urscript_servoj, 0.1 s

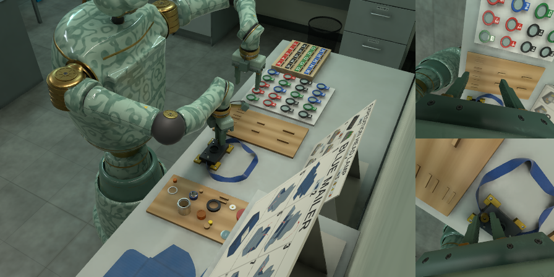R joints 91 -1 -102 91 110 -94 69, 391 78 43, 0 0 -100, 81 -59 0, 24. L joints 103 67 -94 127 126 -108 3, 393 285 152, 0 0 -100, 100 -1 0, 68. Torso joints 299. Base. Camera 898 -881 1049, -37 63 -68, 87 49 -2
servoj([1.5957, -0.0246, -1.7762, 1.5935, 1.9268, -1.6386, 1.1994]) # right
rq_move(200) # right
servoj([1.7977, 1.1748, -1.6446, 2.2160, 2.1908, -1.8788, 0.0554]) # left
rq_move(98) # left
set_torso([0.299])
set_base([0.000, 0.000, 0.0000])

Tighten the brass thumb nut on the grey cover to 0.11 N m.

servoj([1.5443, -0.0137, -1.7236, 1.5942, 1.9100, -1.7108, 0.7316]) # right
servoj([1.7975, 1.1740, -1.6449, 2.2158, 2.1905, -1.8789, 0.0561]) # left
set_base([0.000, 0.000, -0.0001])
